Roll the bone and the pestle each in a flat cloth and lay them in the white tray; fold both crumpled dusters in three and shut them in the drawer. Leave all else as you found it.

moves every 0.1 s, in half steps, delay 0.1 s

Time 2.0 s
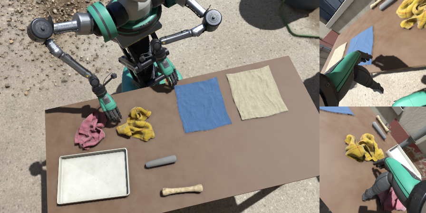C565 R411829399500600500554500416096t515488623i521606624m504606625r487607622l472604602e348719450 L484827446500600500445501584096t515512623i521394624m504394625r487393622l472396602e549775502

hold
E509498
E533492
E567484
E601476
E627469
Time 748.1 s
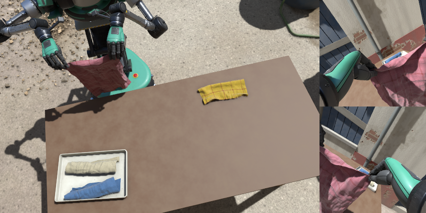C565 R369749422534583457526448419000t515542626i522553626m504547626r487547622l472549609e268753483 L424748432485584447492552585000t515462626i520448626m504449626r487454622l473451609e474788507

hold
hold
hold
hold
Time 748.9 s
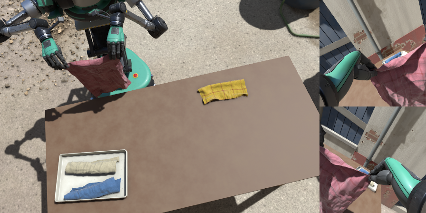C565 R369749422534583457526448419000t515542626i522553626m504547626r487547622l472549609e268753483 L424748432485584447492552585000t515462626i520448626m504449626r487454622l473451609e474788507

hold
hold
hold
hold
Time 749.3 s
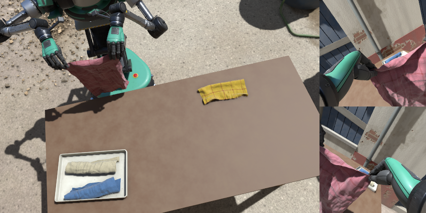C565 R369749422534583457526448419000t515542626i522553626m504547626r487547622l472549609e268753483 L424748432485584447492552585000t515462626i520448626m504449626r487454622l473451609e474788507

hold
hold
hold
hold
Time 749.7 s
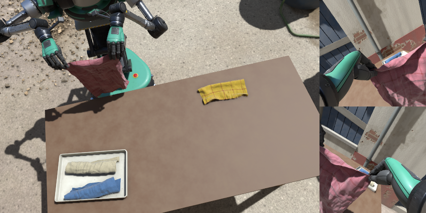C565 R369749422534583457526448419000t515542626i522553626m504547626r487547622l472549609e268753483 L424748432485584447492552585000t515462626i520448626m504449626r487454622l473451609e474788507

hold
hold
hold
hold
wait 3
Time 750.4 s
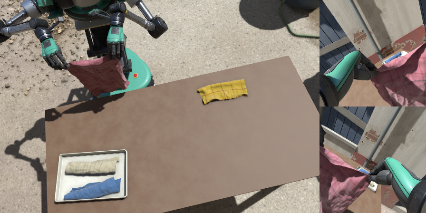C565 R369749422534583457526448419000t515542626i522553626m504547626r487547622l472549609e268753483 L424748432485584447492552585000t515462626i520448626m504449626r487454622l473451609e474788507

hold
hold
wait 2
R500498502 L500500502
R499496504 L499502504
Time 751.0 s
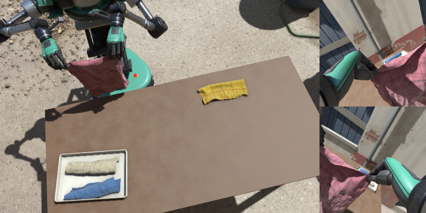C565 R369749422534583457526448419000t515542626i522553626m504547626r487547622l472549609e268753483 L424748432485584447492552585000t515462626i520448626m504449626r487454622l473451609e474788507

R498492508 L498508508
R500490510 L498510510
R499488514 L497514514
R498486518 L494516517
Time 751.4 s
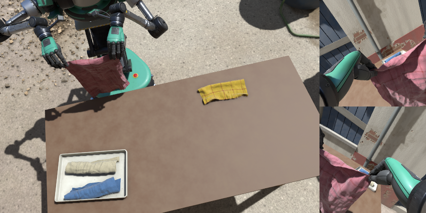C565 R368748423534584457526448419000t515542626i522553626m504547626r487547622l472549609e268753483 L424750433485584447492552585000t515462626i520448626m504449626r487454622l473451609e474789508

R498484518 L494518519
R498486518 L494516519
R496492520 L496514518
R496498520 L496510518
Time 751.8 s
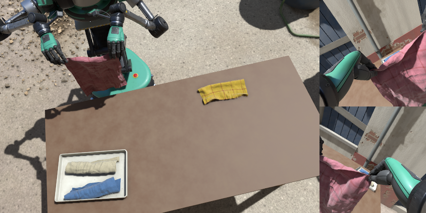C565 R368745427534583457526447419000t515542626i522553626m504547626r487547622l472549609e268752484 L423753437485583447492552585000t515462626i520448626m504449626r487454622l473451609e475792511

R496500520 L496510520
R496500520 L496508520
R496500518 L496506518
R497502514 L497504514
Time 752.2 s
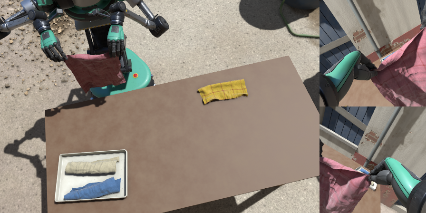C565 R367745431534583457526447419000t515542626i522553626m504547626r487547622l472549609e267752485 L422755440485584447492552585000t515462626i520448626m504449626r487454622l473451609e475794513

R498502510 L498502510
R499500506 L499502506
hold
R500500502
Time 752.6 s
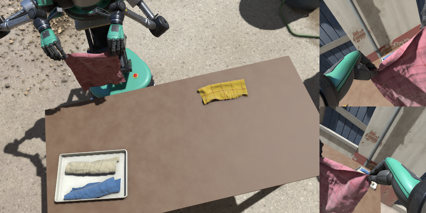C565 R367745432534583457526448419000t515542626i522553626m504547626r487547622l472549609e266751486 L422756442485584447492552585000t515462626i520448626m504449626r487454622l473451609e476794514

hold
hold
hold
hold
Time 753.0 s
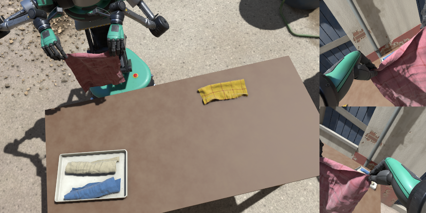C565 R367745433534583457526448419000t515542626i522553626m504547626r487547622l472549609e266751487 L422756442485584447492552585000t515462626i520448626m504449626r487454622l473451609e476794514

hold
hold
hold
hold
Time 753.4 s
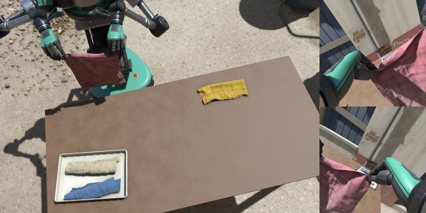C565 R367745432534583457526448419000t515542626i522553626m504547626r487547622l472549609e266751487 L422756442485584447492552585000t515462626i520448626m504449626r487454622l473451609e476794514

hold
hold
hold
hold
hold
